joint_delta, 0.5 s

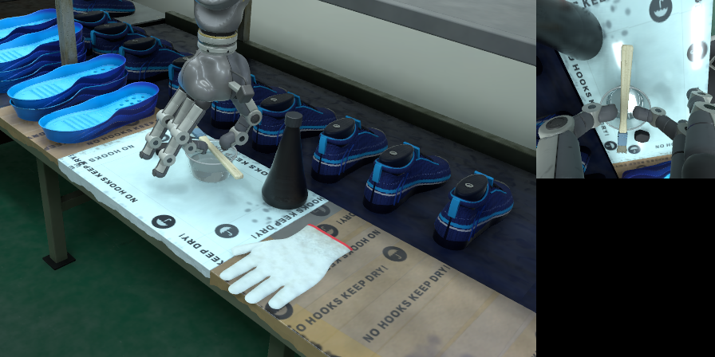R joints 50 61 -35 69 16 71 134, 304 -646 854, 1 0 -100, -46 89 -1, 22, tips 0 -25 158, 30 106 171, 0 21 160, -30 106 171. Torso joints 754. Camera -562 -666 1325, 85 -8 -52, -4 -100 9

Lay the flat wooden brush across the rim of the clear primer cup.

R499494497501495507499504t500499500i500518486m500502500r500518486
